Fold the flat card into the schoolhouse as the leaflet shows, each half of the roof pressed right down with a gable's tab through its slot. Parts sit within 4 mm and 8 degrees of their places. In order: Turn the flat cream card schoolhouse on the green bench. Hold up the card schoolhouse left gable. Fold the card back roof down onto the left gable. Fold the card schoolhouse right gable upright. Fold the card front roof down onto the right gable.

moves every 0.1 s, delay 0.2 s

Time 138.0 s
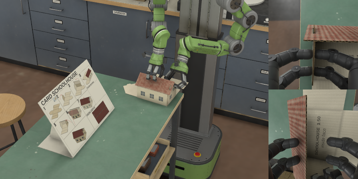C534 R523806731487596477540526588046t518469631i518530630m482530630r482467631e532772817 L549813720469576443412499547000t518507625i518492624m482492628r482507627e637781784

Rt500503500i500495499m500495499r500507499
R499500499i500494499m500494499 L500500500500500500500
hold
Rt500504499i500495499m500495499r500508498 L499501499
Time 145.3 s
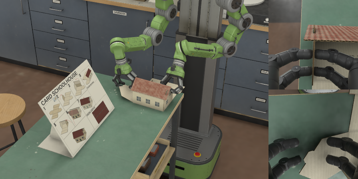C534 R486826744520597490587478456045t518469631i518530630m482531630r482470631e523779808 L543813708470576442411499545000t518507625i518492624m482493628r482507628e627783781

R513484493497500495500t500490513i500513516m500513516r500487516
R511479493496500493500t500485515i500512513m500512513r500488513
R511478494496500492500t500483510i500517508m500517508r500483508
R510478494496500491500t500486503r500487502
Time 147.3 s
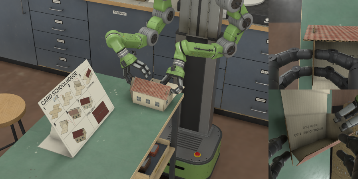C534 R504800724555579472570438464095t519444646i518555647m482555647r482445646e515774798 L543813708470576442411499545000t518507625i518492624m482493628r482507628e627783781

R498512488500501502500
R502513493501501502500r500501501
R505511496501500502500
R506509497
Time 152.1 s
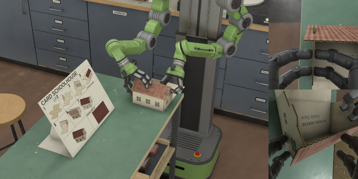C534 R504808714554580473571440463100t518444646i518560646m482556646r482444647e514777792 L543813708470576442411499545000t518507625i518492624m482492628r482507628e627783781

Rt500501500i500489502 L501507500t500494496i500509495m500517489r500483489
Ri500488502r500501499 L501504500t500498499i500503499m500506498r500494498
L500501499t500501500i500499500m500500501r500500501
Ri500487502 L500501499t500502500m500499500r500501500
Ri500486503 Lt500503500i500498500m500498500r500502500
Rt501501501 Lt500503500i500497500m500498499r500503499
Ri500485503r500500501 L501498502t500507501i500493502m500492500r500509500
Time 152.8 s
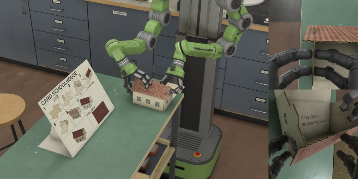C534 R504808714554580473571440463099t518444646i518559646m482556646r482445646e514778792 L543813708471576442411500545000t518508625i518491624m482492629r482507628e626783780

Ri500484502 L504492506501499501500t500513505i500485505m500485502r500515502
L506485510502497502500t500517504i500480507m500481502r500519502
Ri500483502 L508480514503496502500t500514504m500485502r500515502
L509479517503495503500t500509502i500491502r500510501
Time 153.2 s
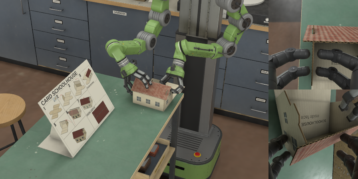C534 R504808714554580473571440463098t519445647i518559647m482556646r482444647e514778792 L543812708471576443410499544015t518516627i518485626m482485629r482515628e627782781

Rt500500499i500482501 L509485517505491505500i500497500
L508492517506488506500t500502501m500498500
L507496517507486507500t500501500
Ri500481501 L507498518507485508500
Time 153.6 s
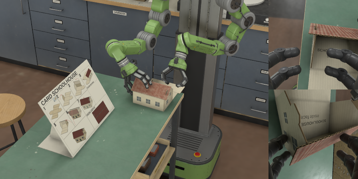C534 R505808714554580473571440463098t519445647i518558647m482556646r482444647e514777792 L546805714471577444408494539044t518530631i518470631m482471631r482529630e630781782

Rt499501500 L508500519508485509500
Ri500481501 L508502521508485509500
Ri500480501r500501499 L508503522508485508500
L508505522507485508500
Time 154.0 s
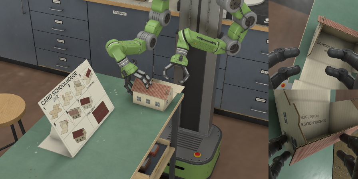C534 R505808714554580473571439463098t519444646i518558646m482556646r482444647e514778792 L549803722473580446404478515045t518531631i518469630m482469631r482530630e633780782

Ri500480501 L507506521507485508500
Rt501500501i500479501 L507507521508485508500
L506507521508485508500
Rr500500501 L505508521508485508500
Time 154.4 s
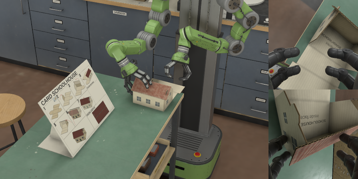C534 R505808714554580473570439463097t518444646i518557646m482556646r482445646e514778792 L552805731475582449406466492045t518531631i518469630m482469631r482530630e638780782

Ri500478501 L505509520507485507500
Rt500501500 L505511521507484506500
L504512521508484506500
Ri500477501 L503512521508484507500
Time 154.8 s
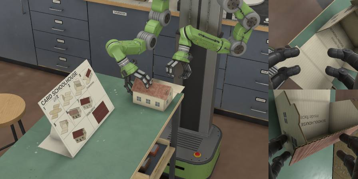C534 R505808714554580473571439463098t519444647i518557646m482556646r482444647e514777792 L554809739476585452415458468045t518531631i518469630m482469631r482530630e641781781

L503513519507484507500
L502515517507484507500
Rt499501499i500477500 L501516514508485507500
Ri500476500 L500516512508485506500
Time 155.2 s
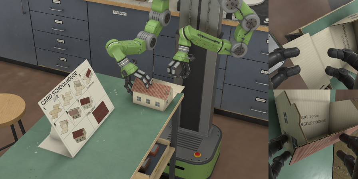C534 R505808714554580473571439463097t519444647i518557646m482556646r482444647e514777792 L556814748478587456430455445045t518531631i518469630m482469631r482530630e643782779

L499518508507484506500
L498520504506484506500
L497520502506485506500
Ri500476500 L498517501505487505500
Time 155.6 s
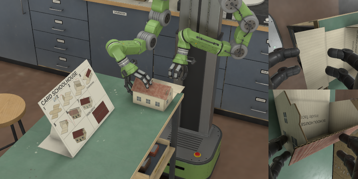C534 R505808714554580473570439463096t518445646i518556646m482556646r482444647e514777792 L556821753480589460449455427045t518531631i518469630m482469631r482530630e643784778

L499510501
Rt501501501 L500504501501498501500
hold
Rt501500501i500476501 L500499501
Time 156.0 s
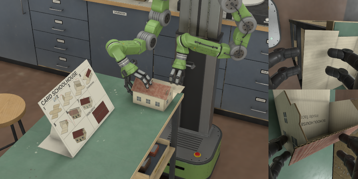C534 R505808714554580473570439463096t518445646i518556646m482556646r482444647e514778792 L555828753481591462466458416045t518531631i518469630m482469631r482530630e642786779

hold
L500501501
R500505502501499503500 L501507501
R500505502501499504500i500475501 L502512500499501499500
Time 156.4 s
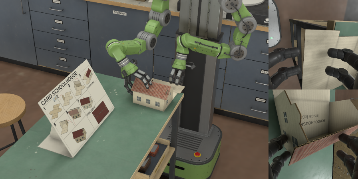C534 R505808714554580473570439463096t519444647i518556646m482556646r482444647e514777792 L555828753480591463466458416045t518531631i518469630m482469631r482530630e642786779

Rt499501500 L501512498
L498509495
R501505503 L495504491
Rt500501499 L493500488
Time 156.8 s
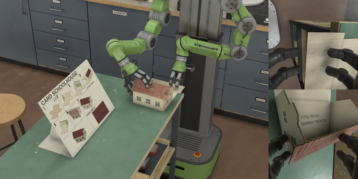C534 R505808714553580473571441463096t519444647i518556646m482556646r482444647e514777791 L555832753481591462465458417045t518531631i518469630m482469631r482530630e643787779

L494495488
L495490491
L497482494
L497476495
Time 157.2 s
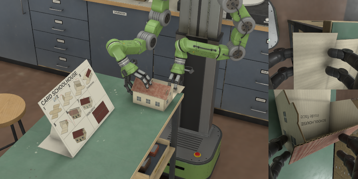C534 R505808714553580473571441463095t518445646i518556647m482556646r482444647e514777792 L553832748481591462465458417045t518531631i518469630m482469631r482530630e640787780

L497472494
L496469492
Rt500500501 L494467490
L492468487
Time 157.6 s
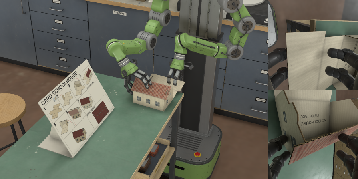C534 R505808714553580473571441463095t518445646i518556647m482556646r482444647e514777792 L551822745481591462465458417045t518531631i518469630m482468631r482530630e637786781

Ri500475500 L491470484
L490472481m500502500
L488474478
L487477476
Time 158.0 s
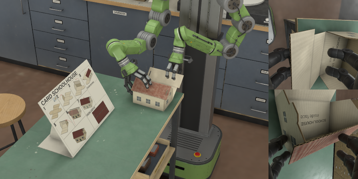C534 R505808714553581473571441463095t518444647i518555647m482556646r482444647e514777792 L548809739481591462464458417045t518531631i518469630m482468631r482530630e629784780

L486480474
L486482473m500502499
L486486474
L487489476
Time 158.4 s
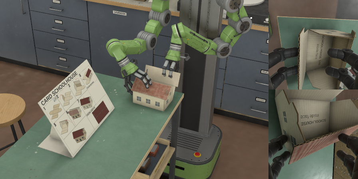C534 R505808714553581473571441463095t518444647i518555647m482556646r482444647e514777792 L543801728481591462464458417045t518531631i518469630m482469631r482530630e618782777

L488493478
Ri500476500 L490495480
L492497483
L494498487
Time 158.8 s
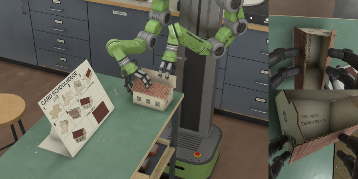C534 R505808714553581473571441463095t518444647i518555647m482556646r482444647e514777792 L538797719481591462464458417045t518531631i518469630m482469630r482530630e609779772

Rt500501499 L496499493
hold
Lm500504499
hold
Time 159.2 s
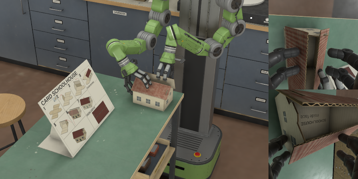C534 R505808714553581473571441463095t518445646i518555647m482556646r482444647e514777792 L535796713481591462464458417045t518531631i518469630m482468631r482530630e605778769

L500501500
Rt501500501 L500502498500499501500
L499502496m500504500
L499502496501499500500
L498502496
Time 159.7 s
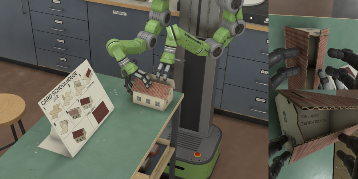C534 R505808714553581473571441463095t518445646i518555647m482556646r482444647e514777792 L535796713481590462465458417045t518531631i518469630m482469630r482530630e605779769

L498502495
Rt499500500 L498502495
L498502496
L498502496
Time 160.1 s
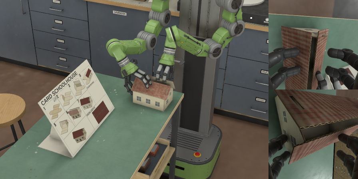C534 R505808714553581473571441463095t519444647i518555647m482556646r482444647e514777792 L534797711481591463465458416045t518531631i518469630m482470631r482530630e604778768

L498503496
Ri500477500 L498503496m500502500
Rt500501500 L499503497
L499503497
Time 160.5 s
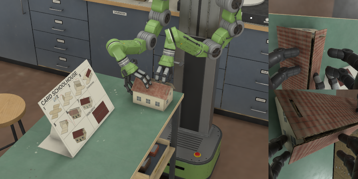C534 R505808714553581473571441463095t518444647i518555647m482556646r482444647e514777792 L533798709481591463465458416045t518531631i518469630m482470630r482530630e603779767

L498504497
L498504496m500501500
L499503497
R501506502 L499504497m500501501
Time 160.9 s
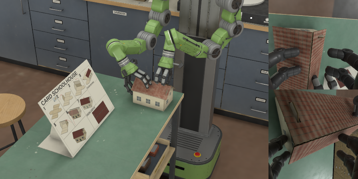C534 R505808714553581473571441463095t518444647i518555647m482556646r482444647e514777792 L533800708481591463466459416045t518531631i518469630m482470630r482530630e602779766

R501508503501499503500i500477501
R500500500500500500500 L500500500500500500500
R500500499500499501500i500477501
Lm500501502
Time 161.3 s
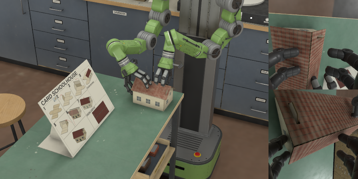C534 R505808714552581473571441462095t518444647i518555646m482556646r482444647e514777791 L532800707481591463465459416046t518531631i518469630m482469629r482530630e602779766

Ri500485500
Ri500486500
Ri500488500
R501502502t500499500i500491500m500501500r500499500 L500500501t500502502i500497503m500498504r500503503
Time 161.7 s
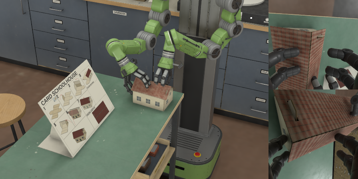C534 R504807713553581473571441462089t518444647i518549648m482556646r482444647e513777791 L532800708480591464465459416046t518531631i518469630m482469630r482530630e602779766

R498497504t500493500i500498501m500507500r500493500 L502496504t500506507i500491510m500491512r500509510
R493491506500499502500t500487500i500506502m500512500r500489500 L504490507t500513515i500487516m500483519r500514516
R487485508500499502500t500490500i500511502 L509485510t500517514i500488512m500480516r500513512
R483481510501499502500i500516499 L514483510t500516508i500485507m500480508r500515507
R476479512502500504500i500513498 L525483506i500490502m500492500
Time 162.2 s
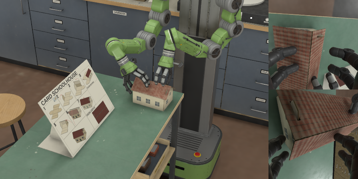C534 R503806714552581474572442462095t518438647i518548649m482561647r482438647e513776791 L533798709480591464465459416061t518538639i518460640m482461642r482539640e602778766

R469479514502500505500i500509497 L536484500m500498497
R463480515502499505500 L541486497499500499500t500502499
R462481515502499505500 L541487495
R469485513502500505500 L533490495m500500499
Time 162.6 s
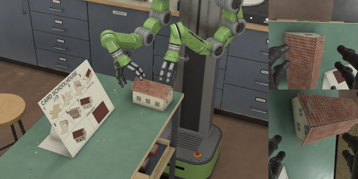C534 R493798719548584475575445462116t518432647i518565648m482567647r482433647e509769791 L542791711480591463465458416090t518553647i518447647m482445648r482554647e608777769

R478489510502500504500i500501500 L524493497
R489494505 L513496499
Re499486500 L506498500e501500500
hold
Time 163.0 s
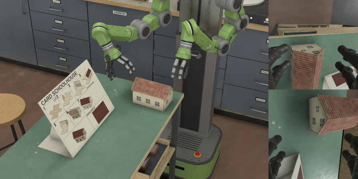C534 R479792724544587478578451461119t518432647i518567647m482567647r482433647e504758790 L555787709480591462465458416091t518554646i518446647m482446647r482554647e615776772

hold
R501500501
hold
hold
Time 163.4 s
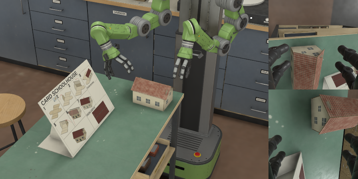C534 R478791724543587478578451461119t518432647i518568647m482567647r482433647e504754791 L556787709481591462465458416091t518554646i518446647m482446646r482554647e615776772

R501499501 L501500501
R502498502 L502500501
hold
hold
hold
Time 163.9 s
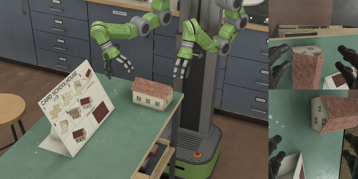C534 R478791724543588478578452461119t518432647i518568647m482567647r482433647e504754791 L557787709481591462465458416091t518554646i518446647m482446646r482554647e615776772

hold
hold
hold
hold
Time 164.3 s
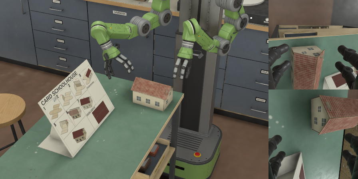C534 R478791724543588478578452461119t518432647i518568647m482567647r482433647e505754791 L557787709481591462465458416091t518554646i518446647m482446646r482554647e616776772

hold
hold
hold
hold
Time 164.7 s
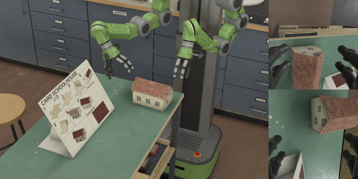C534 R478791724543588478578452461119t518432647i518568647m482567647r482433647e505754791 L557787709481591462465458416091t518554646i518446647m482446646r482554647e616776772

done
